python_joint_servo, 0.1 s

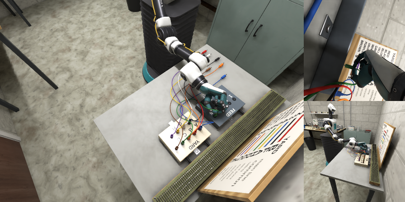R joints 50 19 62 33 -25 -92, 780 -434 77, 76 -59 -27, 64 75 15, 0, tips 16 39 106, 20 53 108, 6 45 62, -11 43 56, -22 42 51. Torso joints 270. Base. Camera 829 -791 694, -40 26 -88, 62 78 -5
arm.servo_j([0.867, 0.325, 1.075, 0.576, -0.441, -1.604])
arm.gripper.move(0.000)
arm.move_thumb(0.016, 0.039, 0.106)
arm.move_index(0.020, 0.053, 0.108)
arm.move_middle(0.006, 0.045, 0.062)
arm.move_ring(-0.011, 0.043, 0.056)
arm.move_little(-0.022, 0.042, 0.051)
torso.move(0.270)
base.move(0.000, 0.000, 0.000)

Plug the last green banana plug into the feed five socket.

arm.servo_j([0.860, 0.323, 1.049, 0.606, -0.417, -1.639])
arm.move_thumb(0.019, 0.051, 0.099)
arm.move_index(0.021, 0.042, 0.101)
arm.move_middle(0.006, 0.045, 0.063)
